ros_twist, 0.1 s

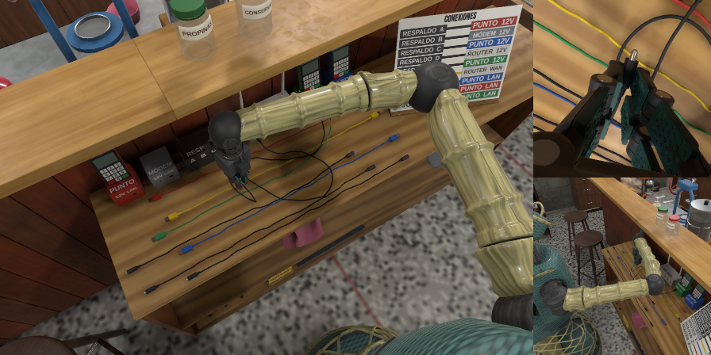R 744 -4 82, -1 0 -100, 15 -99 0, 10. Base. Camera 293 189 958, 40 -26 -88, -59 -81 -3

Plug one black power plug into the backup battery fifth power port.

twist: {linear: {x: 0.138, y: -0.140, z: -0.055}, angular: {x: 0.06, y: -0.03, z: -0.63}}
gripper: {position: 0.000}
cmd_vel: {linear: {x: 0.000, y: 0.000}, angular: {z: 0.00}}
